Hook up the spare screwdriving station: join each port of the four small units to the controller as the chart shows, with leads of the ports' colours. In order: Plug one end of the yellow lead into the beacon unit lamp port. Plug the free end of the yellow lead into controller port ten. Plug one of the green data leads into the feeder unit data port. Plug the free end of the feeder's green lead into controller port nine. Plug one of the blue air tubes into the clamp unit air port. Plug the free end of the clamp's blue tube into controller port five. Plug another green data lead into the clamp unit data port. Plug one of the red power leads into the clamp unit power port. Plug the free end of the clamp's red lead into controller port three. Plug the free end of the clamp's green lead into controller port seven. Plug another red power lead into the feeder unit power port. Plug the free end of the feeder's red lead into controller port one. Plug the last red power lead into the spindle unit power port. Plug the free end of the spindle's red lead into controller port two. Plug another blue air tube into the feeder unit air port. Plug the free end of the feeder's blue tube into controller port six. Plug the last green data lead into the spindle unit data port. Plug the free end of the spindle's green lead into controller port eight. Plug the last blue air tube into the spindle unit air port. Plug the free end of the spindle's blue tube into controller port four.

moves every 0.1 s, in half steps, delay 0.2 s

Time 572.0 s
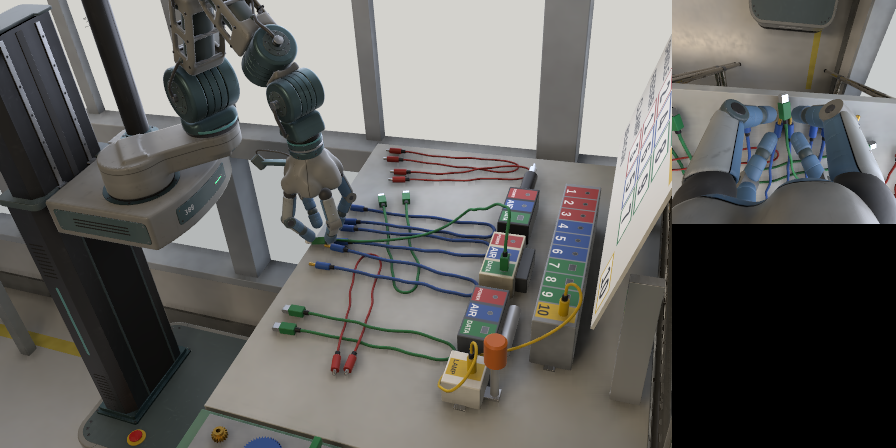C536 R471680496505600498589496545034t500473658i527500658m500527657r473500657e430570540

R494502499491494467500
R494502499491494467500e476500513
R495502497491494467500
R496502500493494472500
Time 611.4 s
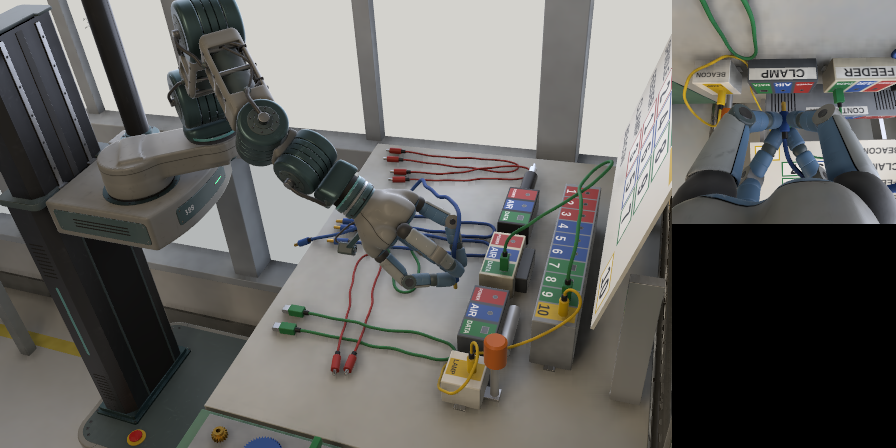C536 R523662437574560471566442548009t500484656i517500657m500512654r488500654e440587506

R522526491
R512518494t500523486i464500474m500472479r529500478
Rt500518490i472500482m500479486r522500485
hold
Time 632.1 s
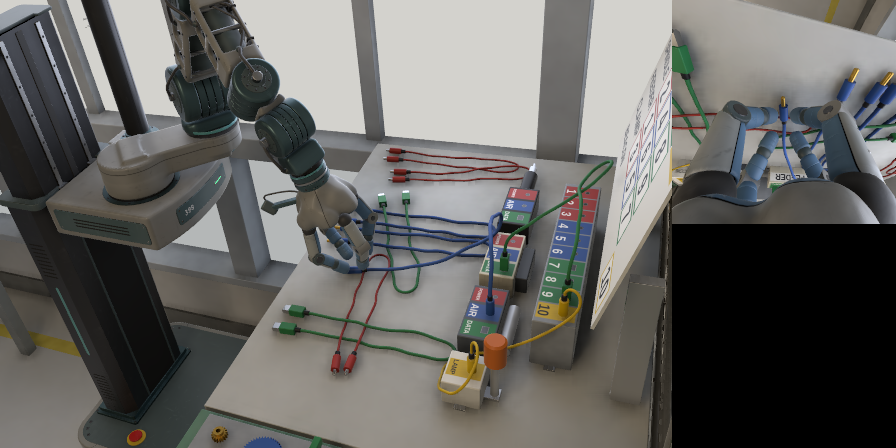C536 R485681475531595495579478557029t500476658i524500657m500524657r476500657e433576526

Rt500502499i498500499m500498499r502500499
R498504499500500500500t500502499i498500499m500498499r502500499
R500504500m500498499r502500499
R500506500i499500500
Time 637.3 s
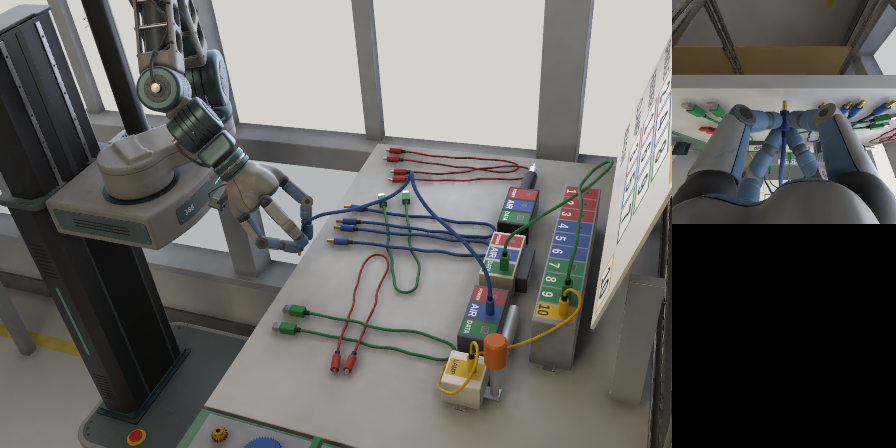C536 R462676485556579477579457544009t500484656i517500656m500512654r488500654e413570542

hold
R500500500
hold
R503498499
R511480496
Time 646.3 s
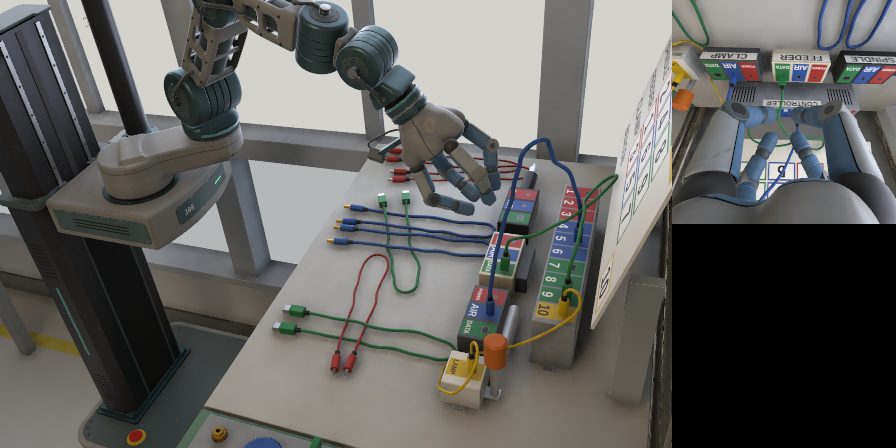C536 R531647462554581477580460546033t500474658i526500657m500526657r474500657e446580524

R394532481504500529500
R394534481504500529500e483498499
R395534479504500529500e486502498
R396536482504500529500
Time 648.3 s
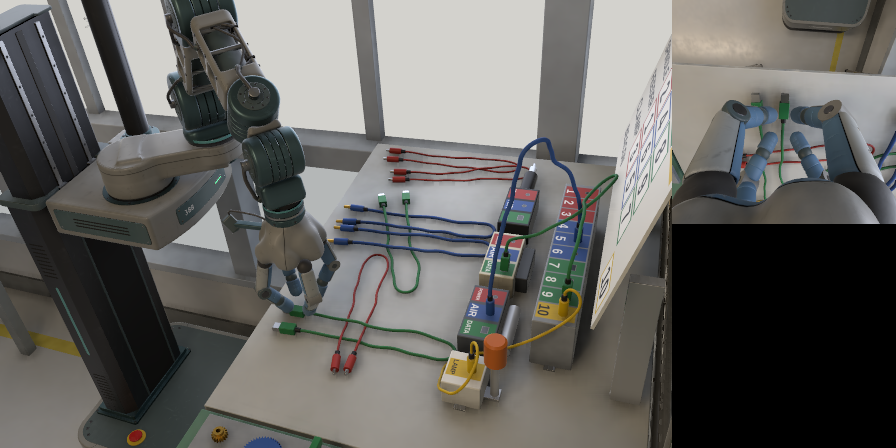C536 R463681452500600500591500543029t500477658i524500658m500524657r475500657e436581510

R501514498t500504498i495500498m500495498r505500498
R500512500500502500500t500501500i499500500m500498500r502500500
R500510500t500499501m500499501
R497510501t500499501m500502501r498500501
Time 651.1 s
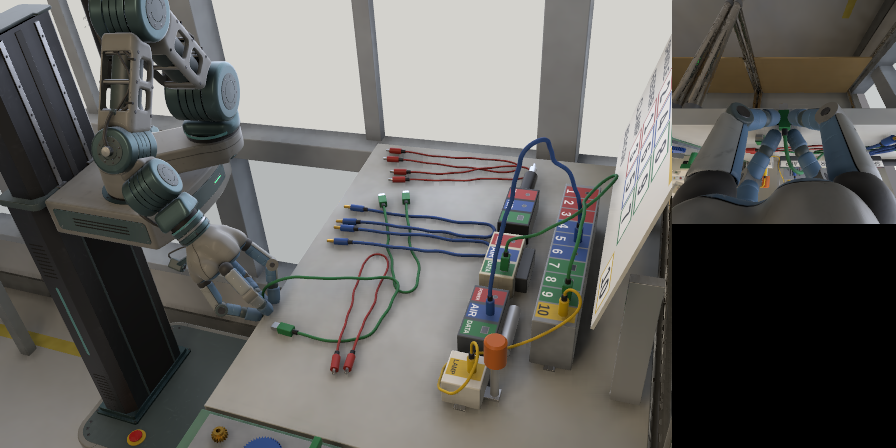C536 R445689459554581477580458543019t500480657i521500657m500518656r482500656e409579513

R503496499499500502500t500513494i477502488m500484491r516500491
R503494499501500503500t500513494i477502487m500484491r516500491
R502494501t500514493i476502486
R500488500501500503500t500514493i475502485m500486492
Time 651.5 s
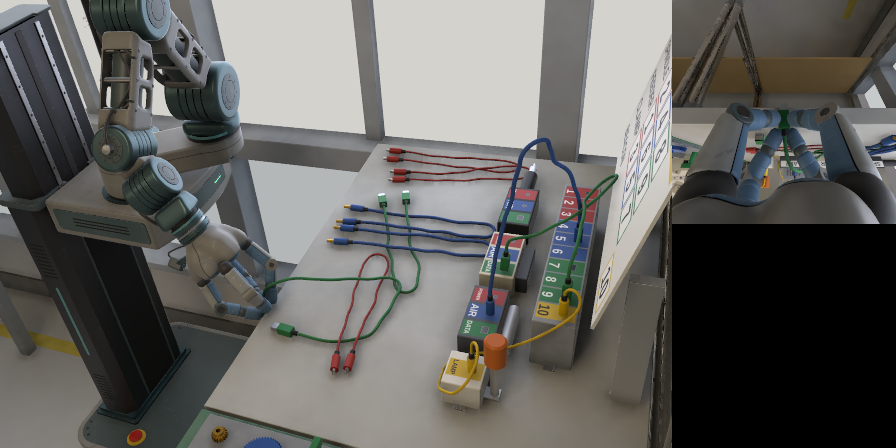C536 R445688459554581477580459543014t500481657i519500656m500514654r486500653e409579513

R500478500502500505500t500515492i474501484r514500492
R503468499503500508500t500516492i473501484m501484491
R506462496503500508500t500517491i474500485m500482489r517500490
R519460493501500503500i473500484m500481488r518500489
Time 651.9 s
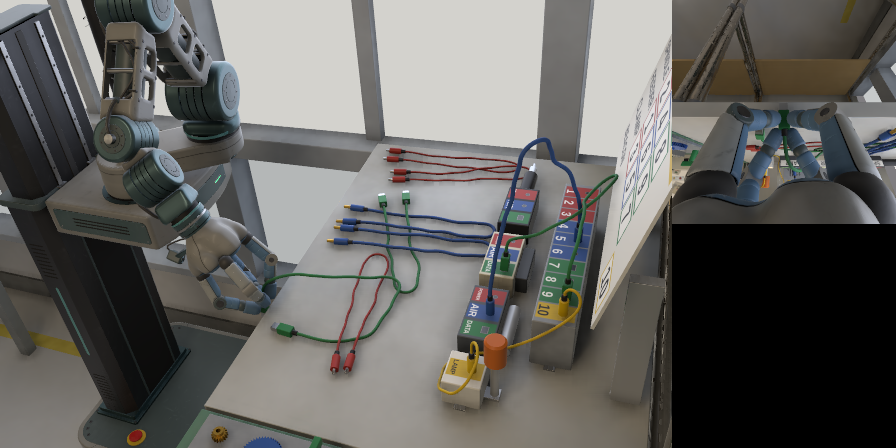C536 R445685459551583478582461543013t500481656i519500656m500514654r487500653e410577516

R535462488498498495500t500518490i472500483m500480487r519500488
R541466484498498490500
R535472483498500490500t500520489i470500482m500479486r520500487
R523482489496500494500i469500481m500478485r521500486
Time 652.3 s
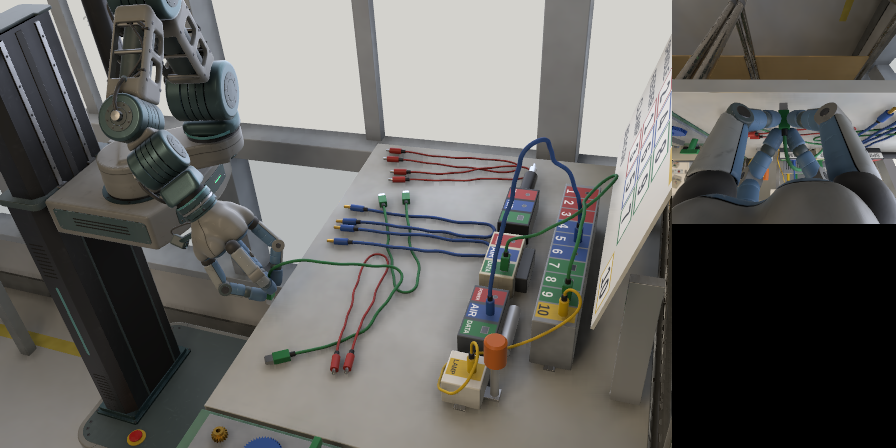C536 R450676457551583479581461543013t500481656i519500656m500513653r487500653e414574520

R509492495497500496500t500521488i468500480m500477484r522500485
Rt500522487i467500478m500476483r523500484
Rm500475483r524500484
R500500500t500523487i466500477m500474482r525500483
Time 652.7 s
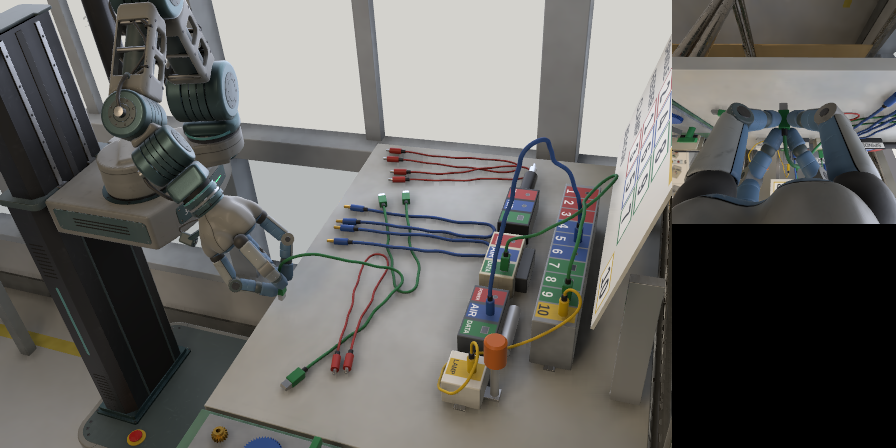C536 R454673455554581477580459544012t500482656i519500656m500513653r488500653e415574520

Rt500524486i465500476m500473481r526500482
R508488497t500524485i464500474m500473480r526500481
R519468493t500525485i463500473m500472479r527500480
R538454489
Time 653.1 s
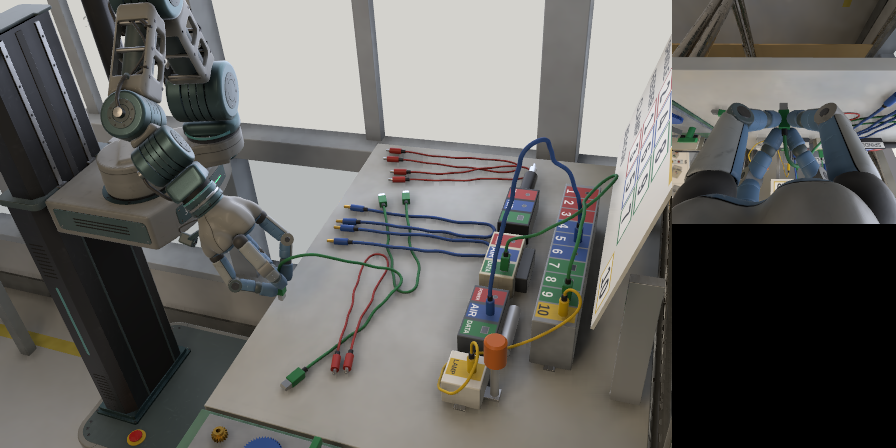C536 R454673455554581477580458544012t500482656i519500656m500512653r488500653e415574520

R560446484501500498500
R583456484
R598474484500500496500
R606486486501500494500
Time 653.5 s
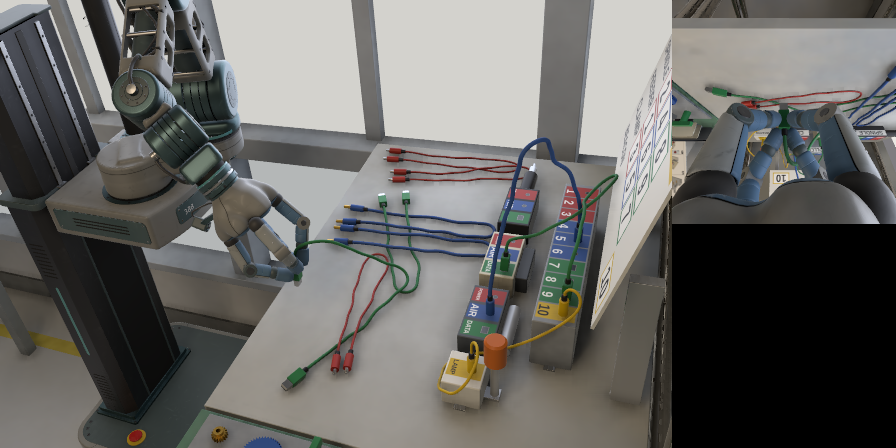C536 R464663452555581478580458543011t500482656i519500656m500512653r488500653e418572523

R608490487501500494500
R607494484
R606496481500500496500
R600498476500500496500
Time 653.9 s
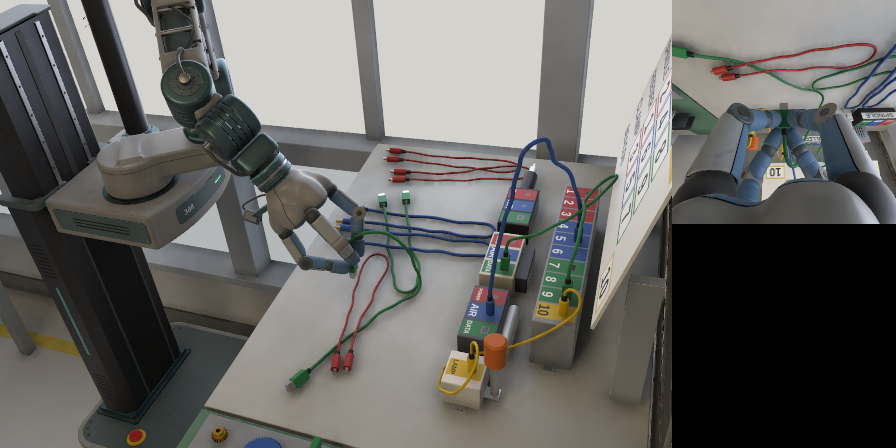C536 R487660449557579479578455543011t500482656i519500656m500512653r488500653e425574519

R591500470500502496500e542532467
R585502465
R578506457499500497500
R569510447
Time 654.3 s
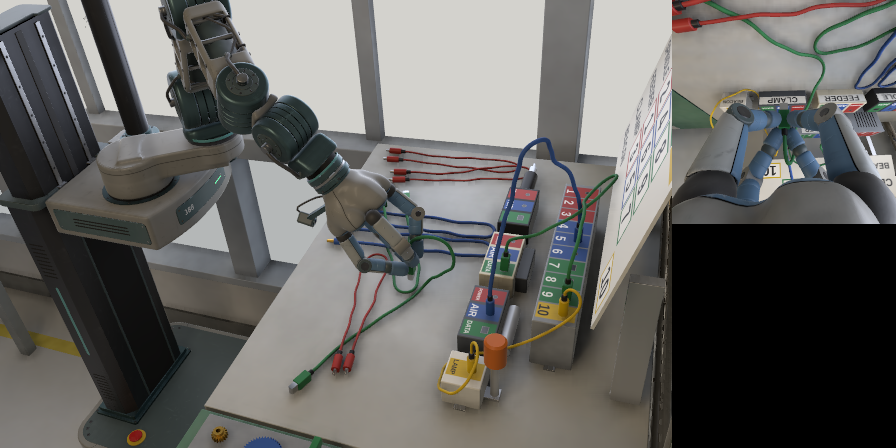C536 R508660444559578479577453543011t500482656i519500656m500512653r488500653e434579512

R561512440
R550516446
R536520457
R522524466
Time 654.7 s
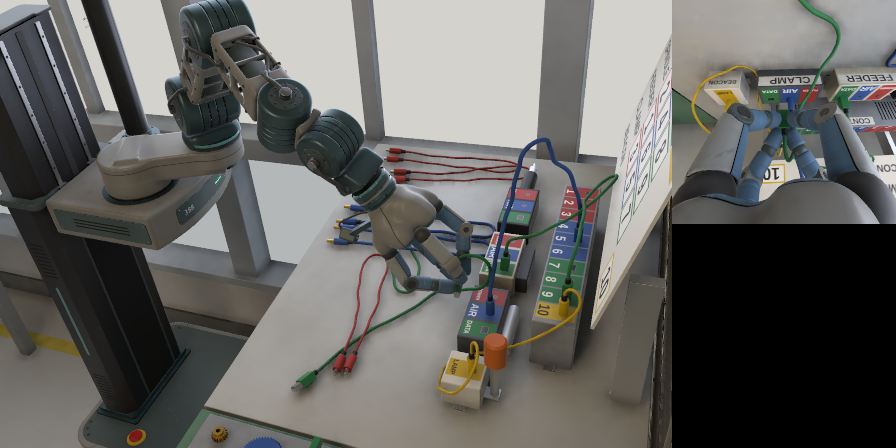C536 R523662433559578479577453543011t500482656i519500656m500512653r488500653e443587501

R515528472
R509522480
hold
hold
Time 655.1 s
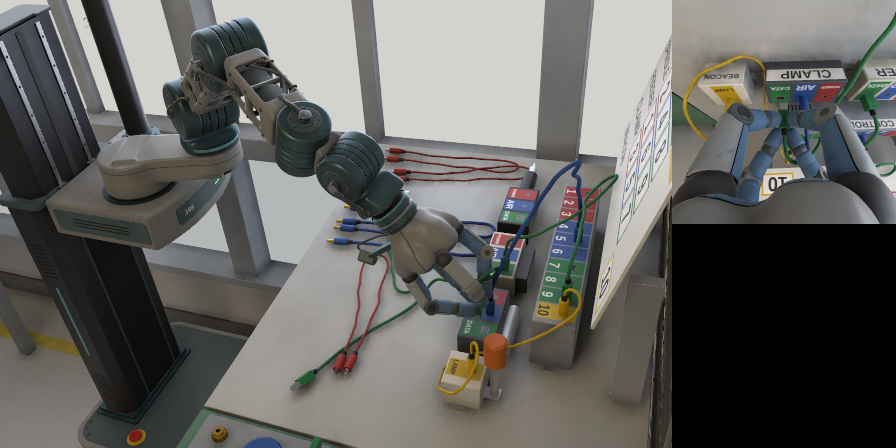C536 R528667426559578479577453543011t500482656i519500656m500512653r488500652e447594493

hold
hold
hold
hold
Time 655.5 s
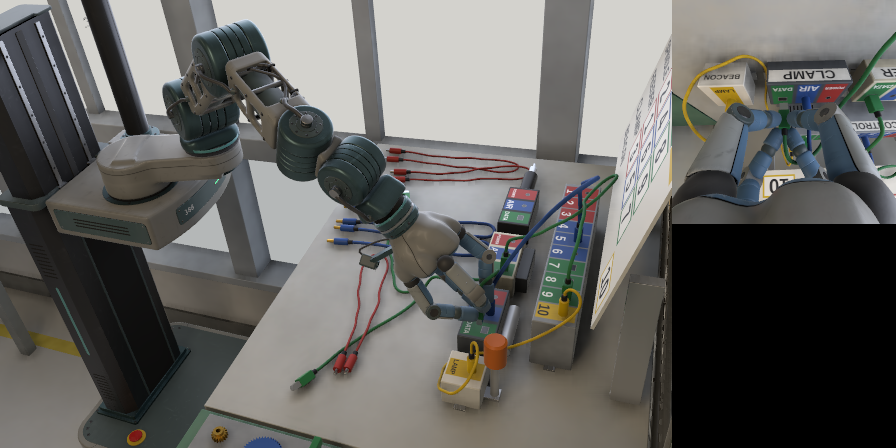C536 R528667425560577479577453543011t500482656i519500656m500512653r488500652e448595492

hold
R504508497501502503500
R509516495502504505500
R509518495500502504500
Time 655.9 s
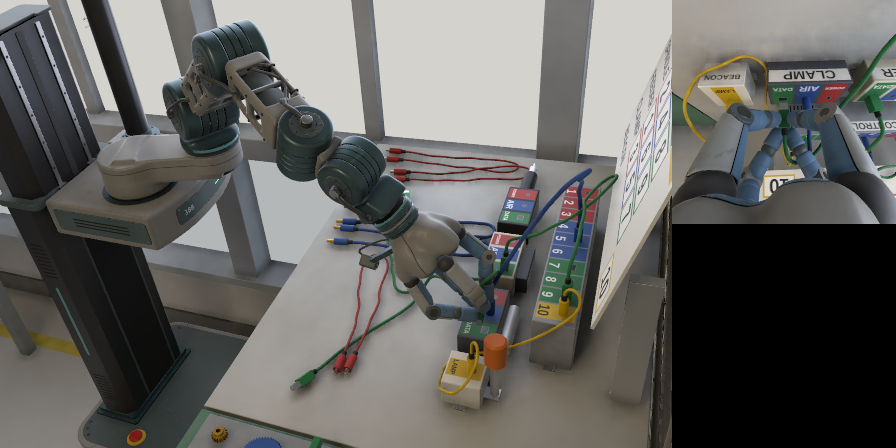C536 R528667425559578479577453543011t500482656i519500656m500512653r488500652e448595492

R504512497
R503506499
R504506500
R505504498
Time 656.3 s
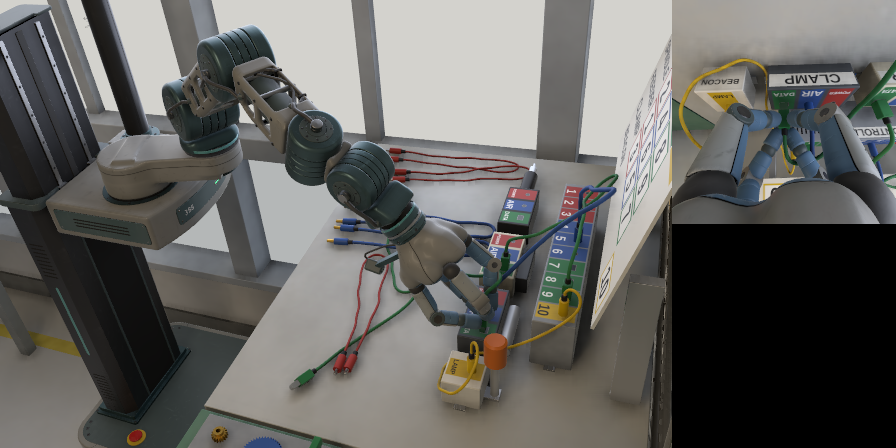C536 R529670425557579478579454542011t500482656i519500656m500512653r488500652e449597491

R504504497
R503508499
R501512498
hold
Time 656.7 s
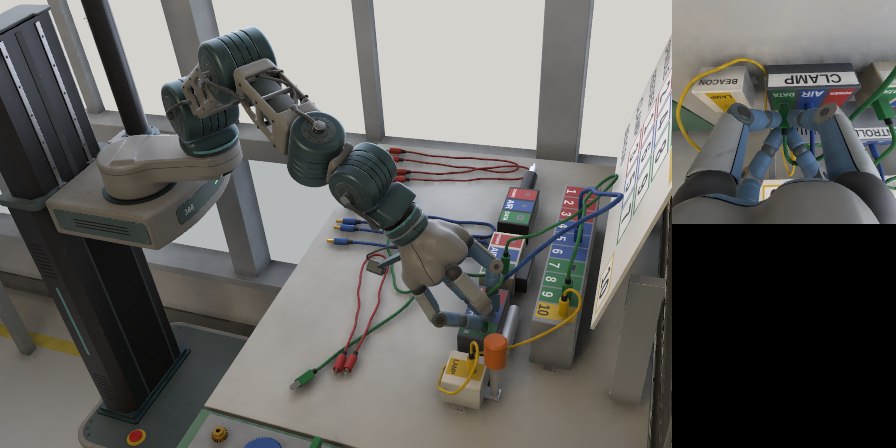C536 R530671424557579478579455542011t500482656i519500656m500512653r489500652e450597490

hold
hold
R500504500
hold
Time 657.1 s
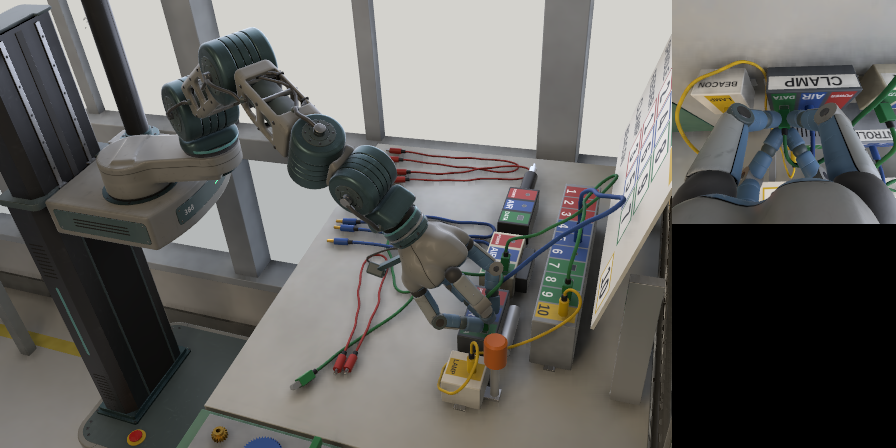C536 R530672424557579478579455542011t500482656i519500656m500512653r489500652e450598490

R501506498
R503512499499500497500
R503522499
R503528499498502495500
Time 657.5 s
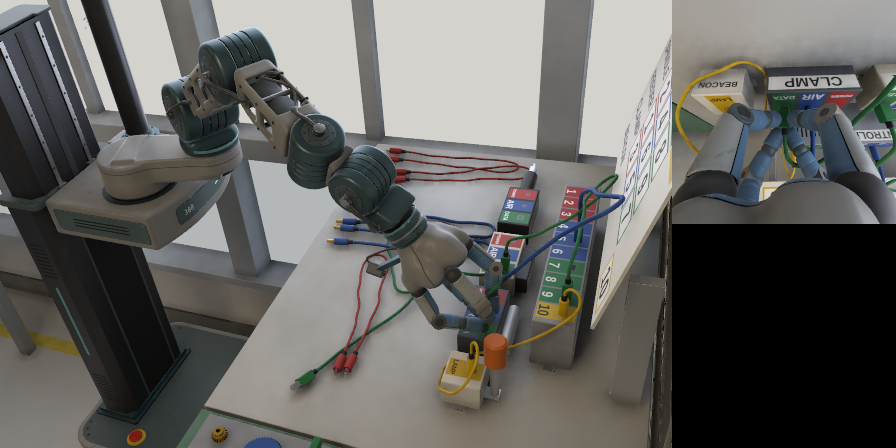C536 R530672424558579478578454542011t500482656i519500656m500512653r489500652e450598490

R505532498
R505528498
R505522498500500500500
R503516499
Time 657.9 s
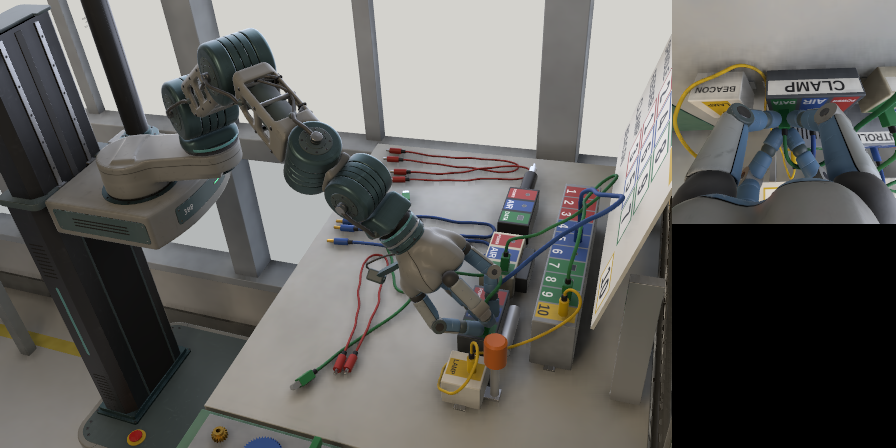C536 R530674424560576477577452542011t500482656i519500656m500512653r489500652e450598490

R501510498
R500502500
R498498499
R498496499
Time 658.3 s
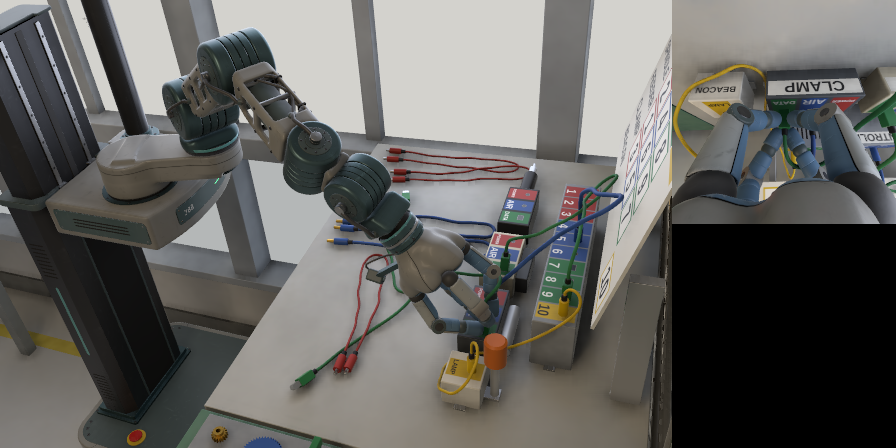C536 R530674425560576477577452542011t500482656i519500656m500512653r489500652e449598491

hold
hold
hold
R500502500
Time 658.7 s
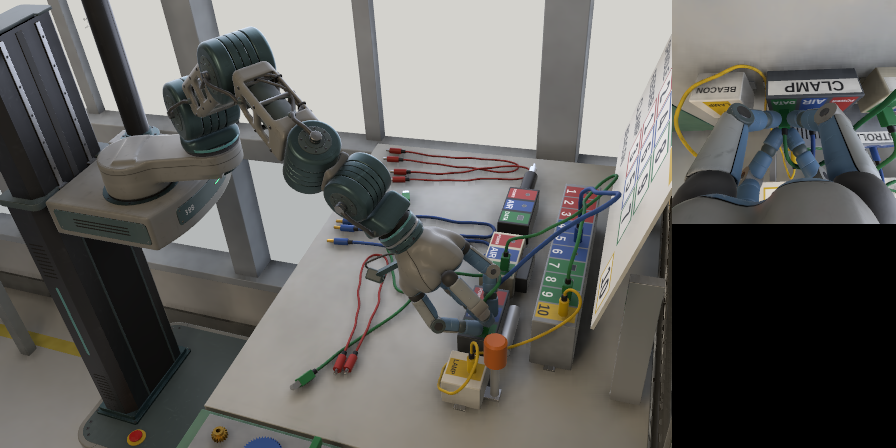C536 R530673425560577477577452542011t500482656i519500656m500512653r489500652e449597491

R500506500m500472479
R500504500t500517490i471500482m500480487r518500488
R500502500t500503497i491500494m500499498r500500499
R500500500t500493501i506500500m500512504r487500504
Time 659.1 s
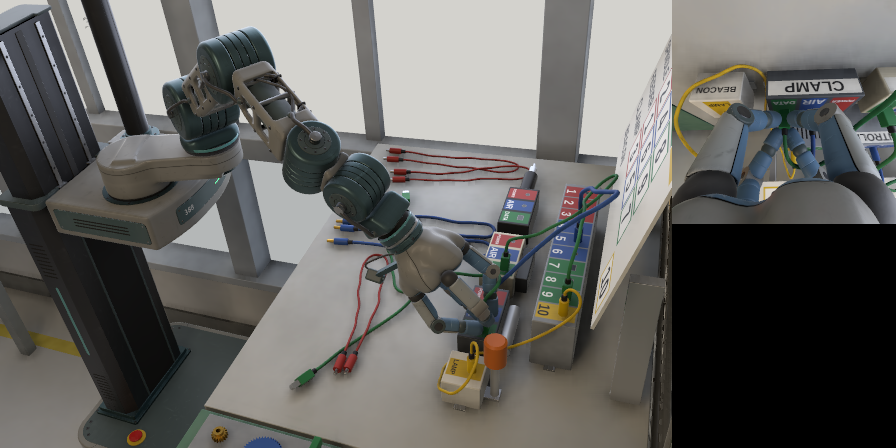C536 R530673425560576477577452542011t500482656i519500656m500512653r489500652e449597491

Rt500491502i508500501m500515505r484500505
Rt500491503i508500502m500516505r484500506
R500498500t500496501m500513503r493500502
R494490504i502500501m500511503
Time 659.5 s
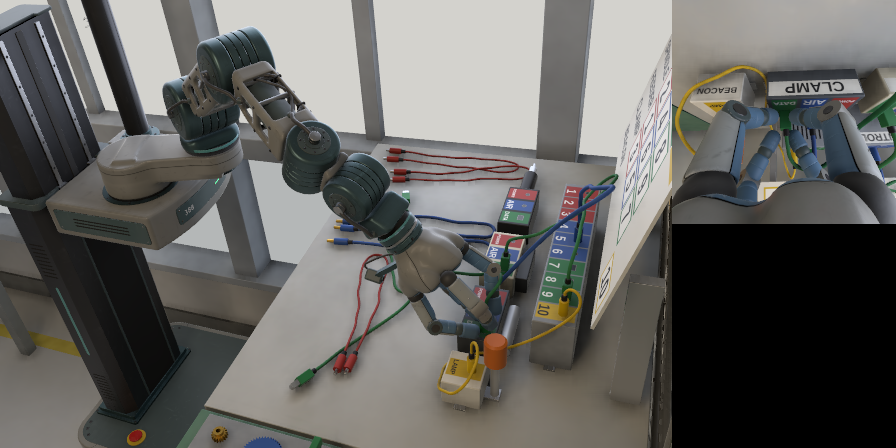C536 R529674424560576477577452542027t500475657i524500657m500521656r477500656e449597491

R488478507i499500500m500509502r501500500
R482462509500498500500i499500500r501500500
R478454509499496502500t500501500m500502500
R472464507497488507500t500506498i490500496m500488496r509500496
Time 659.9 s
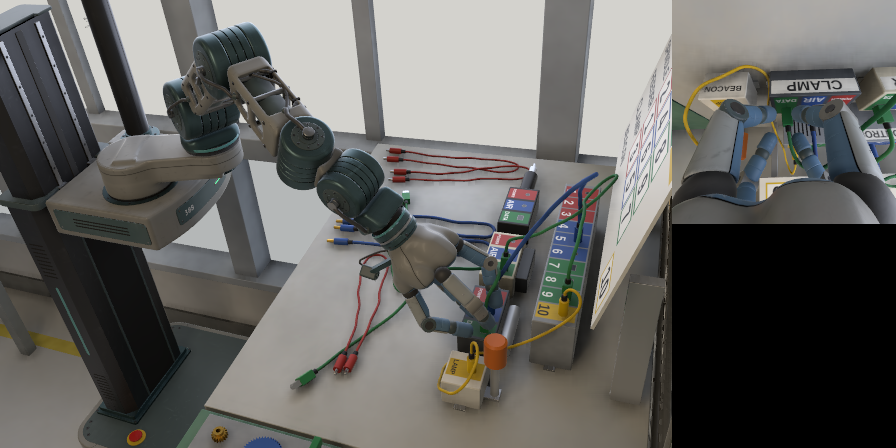C536 R527671425560576476577452542037t500473657i527500658m500529658r473500658e448596492

R470478503494478513500t500503500i497500500m500493499r503500500e486492498
R471490500491472515500t500507497i488500495m500487495r512500495e491502491
R474496499490470517500t500499501i503500502m500500501r498500502
R474500499490468517500i503500501
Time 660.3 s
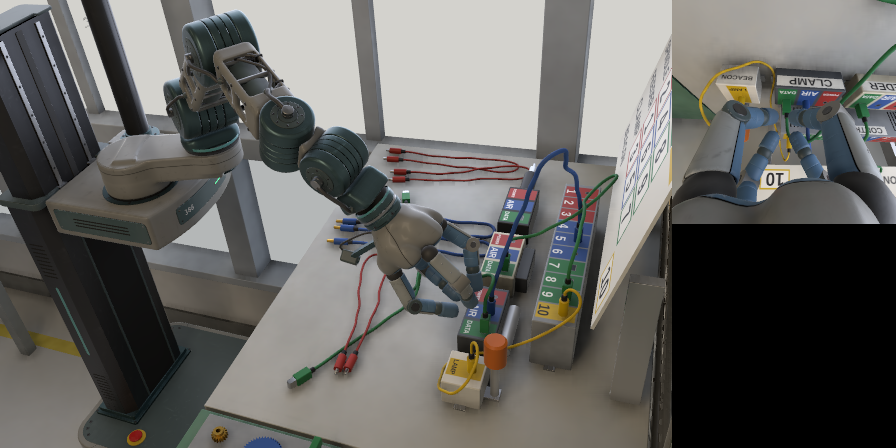C536 R521664426558579480574459553027t500477657i521500656m500523656r478500656e444591494

R475502497490468517500
R475502497490468517500i503500501
R476500500490468517500r499500500
R477500498491470515500
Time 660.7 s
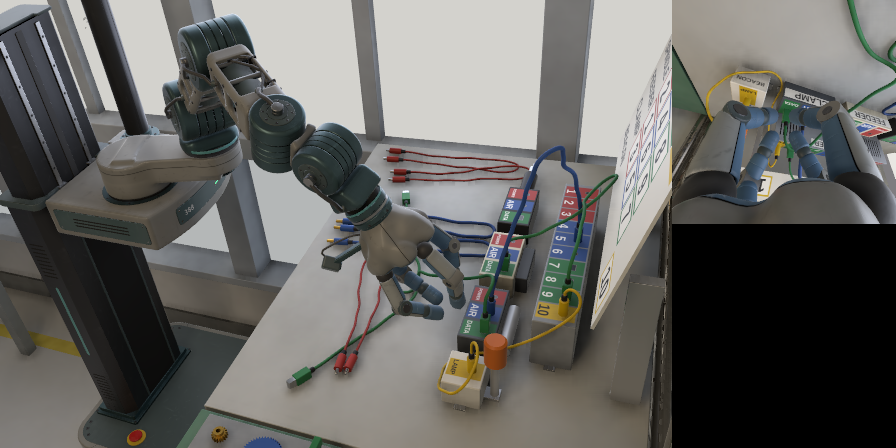C536 R516664426551585486564473572028t500476657i523500657m500523657r477500657e443592491

R476500500491470515500
R476500500490470517500
R476500500490470517500
R476500500490470517500
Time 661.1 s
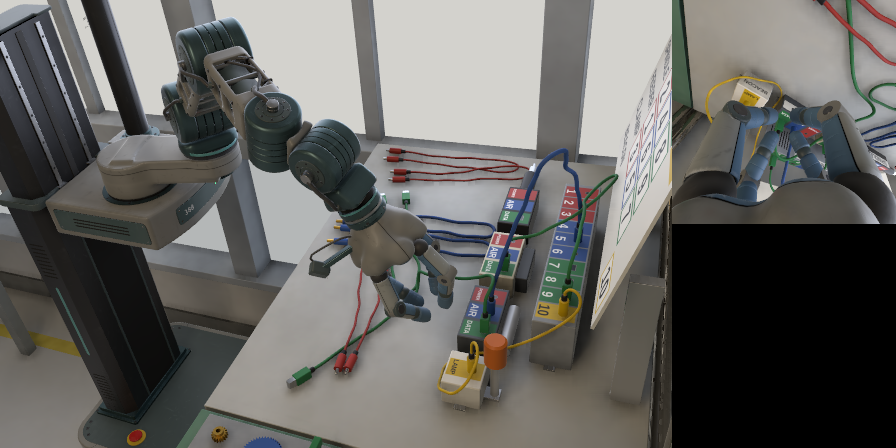C536 R510664426543590491548486587028t500476657i524500657m500523657r476500657e443592489

R475500497490470517500
R476500500490470517500
R476500500490468517500
R476500500490468517500
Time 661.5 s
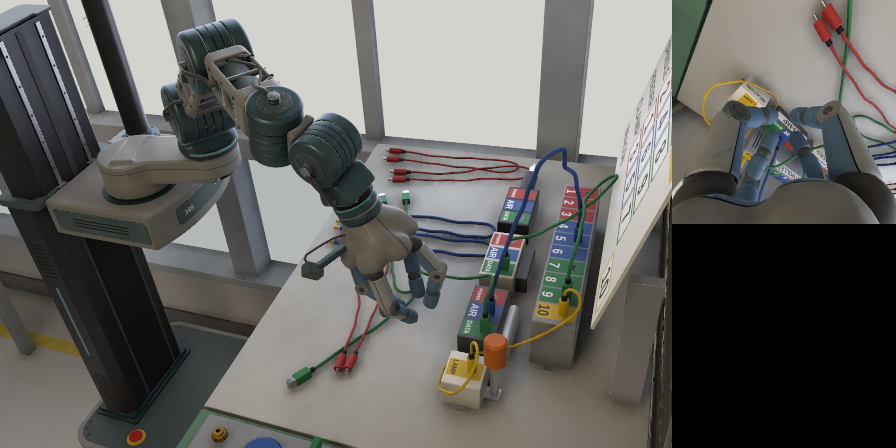C536 R505664426534594492528498596028t500476657i524500657m500524657r476500657e443592488

R476500500490470517500
R476500500490470517500
R476500500489470519500
R476502500487470518500
